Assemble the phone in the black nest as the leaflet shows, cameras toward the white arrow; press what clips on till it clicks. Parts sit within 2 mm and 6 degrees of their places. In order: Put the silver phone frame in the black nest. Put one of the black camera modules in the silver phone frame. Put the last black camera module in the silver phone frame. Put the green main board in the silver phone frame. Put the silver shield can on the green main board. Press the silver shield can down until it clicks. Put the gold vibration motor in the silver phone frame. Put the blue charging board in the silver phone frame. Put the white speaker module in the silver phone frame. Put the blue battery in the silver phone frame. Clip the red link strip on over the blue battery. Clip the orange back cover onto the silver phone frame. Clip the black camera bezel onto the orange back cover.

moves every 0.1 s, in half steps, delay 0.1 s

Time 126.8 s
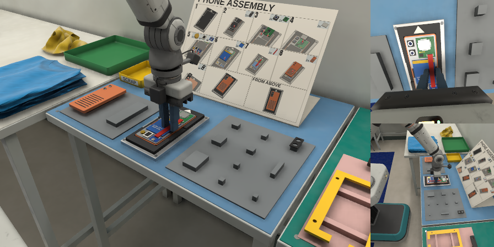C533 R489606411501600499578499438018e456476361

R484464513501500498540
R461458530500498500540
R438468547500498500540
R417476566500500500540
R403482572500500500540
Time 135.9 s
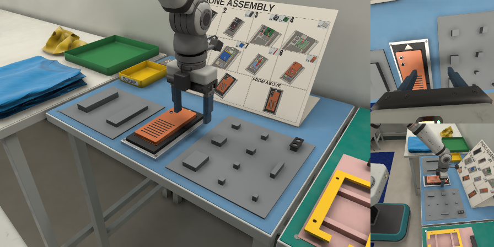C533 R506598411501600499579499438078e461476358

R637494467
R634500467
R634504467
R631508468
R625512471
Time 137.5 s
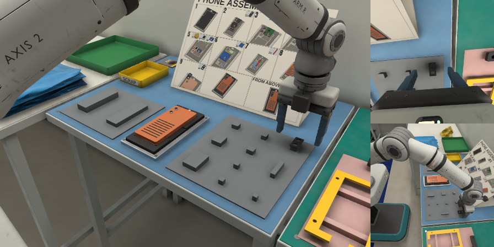C533 R563604396501600500579500439078e494502351

R498508499500500500460
R500516497500500500460
R500518497500500500460
R500514500500500500460
R500508500
R500506500
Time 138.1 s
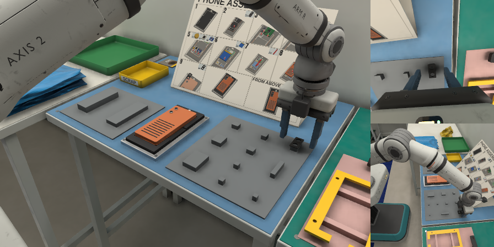C533 R563607396501600500579499439054e494503352

hold
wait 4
R500500500500500500483
hold
hold
hold
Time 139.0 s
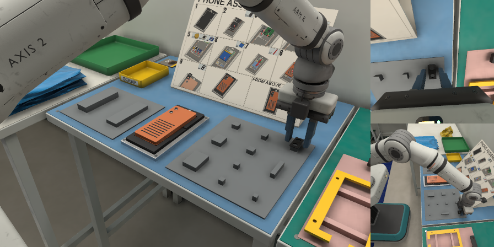C533 R563608396501600500579499439031e495504352

hold
hold
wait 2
R492478503
R479458509
R448446524
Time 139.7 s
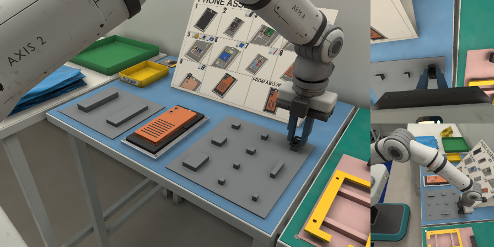C533 R562606397501600500579500439019e494503352

R418454537
R390466551
R378476556
R373484559499502502500
R371490561
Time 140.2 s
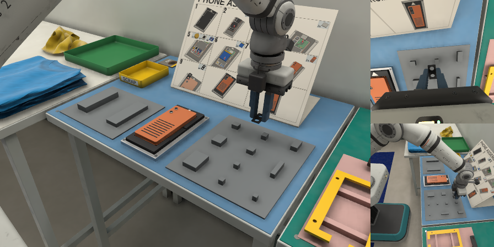C533 R539597408501600500579499439019e481489355

R371496558
R371500558
R375504556
R381510556
R397516549
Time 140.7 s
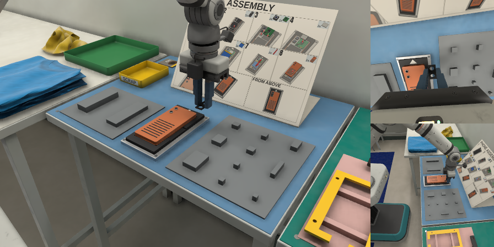C533 R507597422501600499578499438019e464482362

R416520539500502500500
R444526525
R467528514
R486520504
R496508502
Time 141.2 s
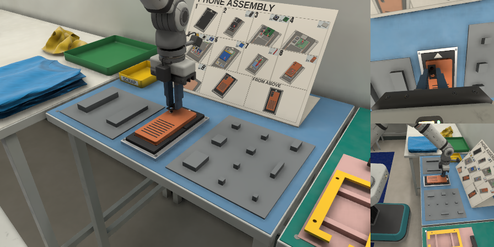C533 R490602430501600499578499437019e456483369

hold
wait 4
R500502500
R500506500
R500508500
R500508500
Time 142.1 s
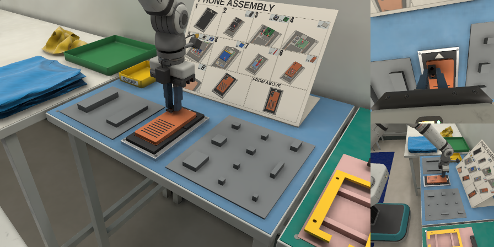C533 R490603430501600500578499437019e456483369

R500508500
R498506499
R498506499
R498506499
R498506499
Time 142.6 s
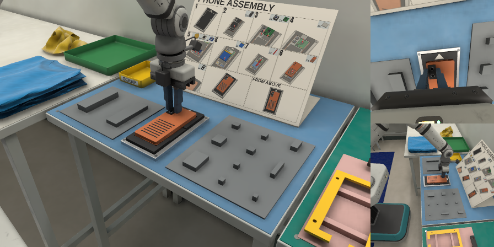C533 R490605430501600500578499437019e456484370

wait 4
R498504499499500502515
R498500499499500502507
hold
hold
hold
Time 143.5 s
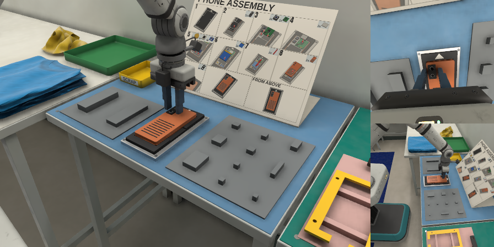C533 R490605430500600499578499437026e456484370

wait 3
R500482500500500500540
R498460499500500500540
R497436492501500498540
R490424484500500500540
R484414473500500500539
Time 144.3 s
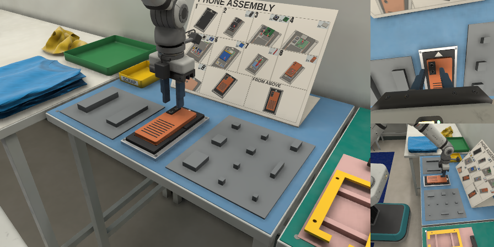C533 R490598429501600499578499437041e455480367

R480412465
R479420463
R482432466
R485446474
R489458482
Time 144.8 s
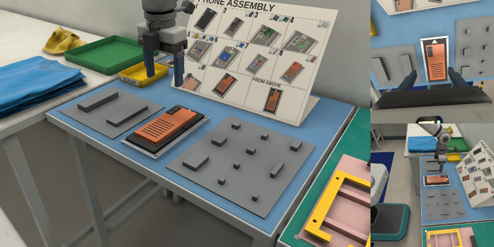C533 R486578422501600500578499437080e448467354

R494476489
hold
R500500500
hold
hold
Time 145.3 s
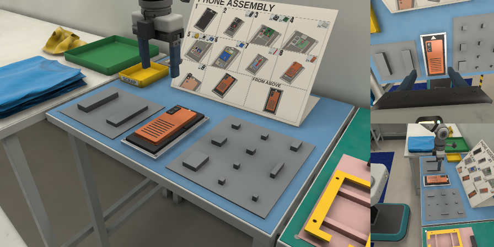C533 R484572419501600499578499437080e446464350

hold
hold
hold
hold
hold
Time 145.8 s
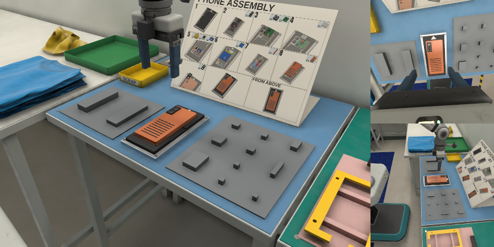C533 R484572419501600499578499437080e446464351

hold
hold
hold
hold
hold
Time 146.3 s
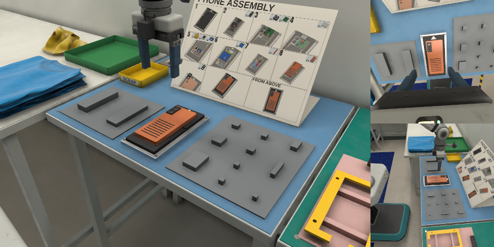C533 R484572419501600499578499437080e446464351

done
